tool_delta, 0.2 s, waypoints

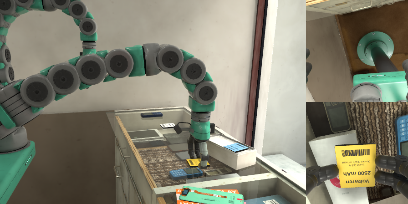R 150 409 858, 0 100 1, -13 -1 99, 45, tips 0 -32 132, 12 30 132, -12 30 132. L -276 220 1273, 0 100 0, 1 0 -100, 126, tips 0 75 145, 12 -74 147, -12 -74 147. Camera 1361, 0 24 97, 100 -1 0

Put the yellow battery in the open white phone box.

R500500502499499500484t500503497i500496498m500497498 L500500500
